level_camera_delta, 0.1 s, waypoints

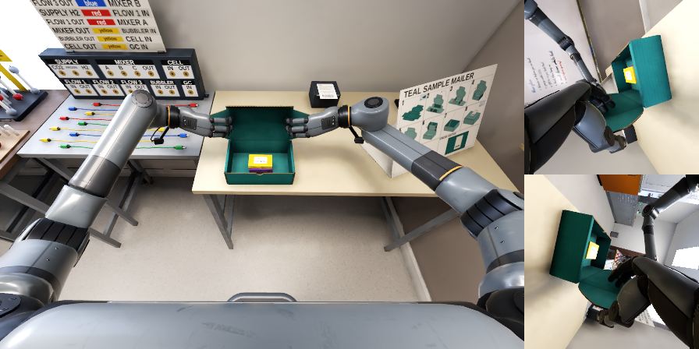R 124 468 530, -50 48 72, -83 -1 -56, 60, tips 17 10 123, 27 86 125, 6 85 124, -16 85 121. L -143 467 531, 48 48 74, -84 0 54, 59, tips 17 -9 124, 27 -85 125, 6 -85 125, -16 -84 121. Base. Head 0 55. Camera 1483, 0 82 57, 100 0 0

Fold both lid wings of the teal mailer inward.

R486500494500515500493t500501500i500494500m500494500r500494500 L514498494501488500489t500492500i500504500m500503500r500504500 B500500500 E503499
